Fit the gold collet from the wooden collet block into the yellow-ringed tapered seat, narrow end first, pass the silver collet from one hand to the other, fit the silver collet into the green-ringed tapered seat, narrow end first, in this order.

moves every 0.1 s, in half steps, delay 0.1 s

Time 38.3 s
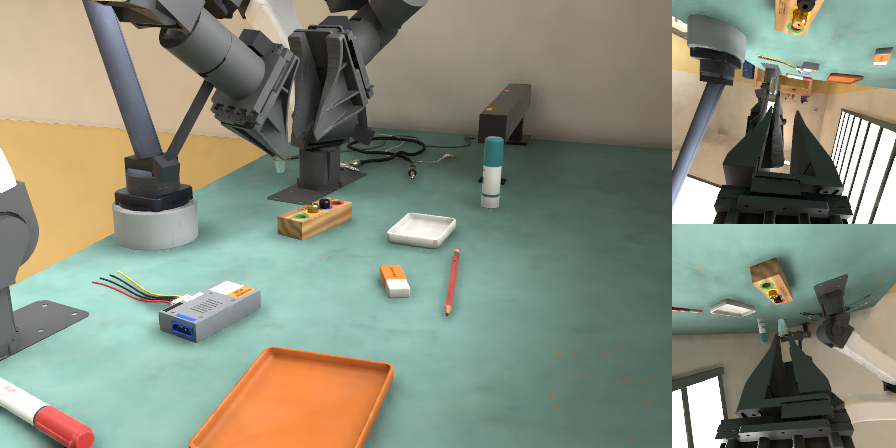C519 R486546475556556561431491572013 L495544472446542427578493438030

R535554509485510513500 L555456486494488496500
R520552502491508509500 L541468491496492498500
R510548497494506504500 L529474492496494498500
R508528497498504502500 L516482497
hold
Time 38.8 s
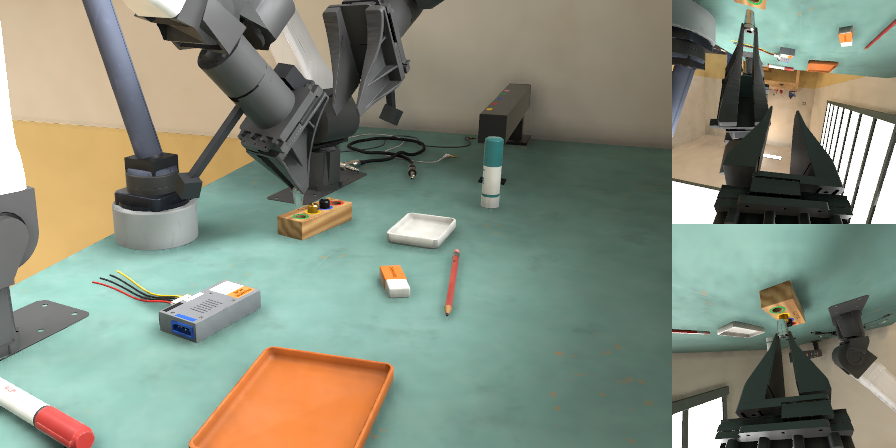C519 R492557477553567552435492576013 L508536469455540420583488446030

hold
L500494498
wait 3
R504518496498502500500
R506526496498502498500
R506528494
R506526494
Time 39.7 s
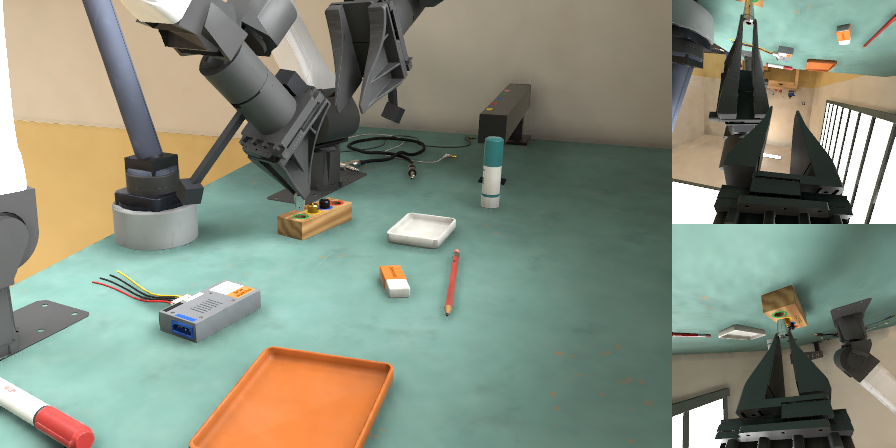C519 R492559477553567552435493576013 L508535469455540420583488446030

R506524496498500498500
R506524496
R506522496
R506522496498502500500
R501526490494502502500
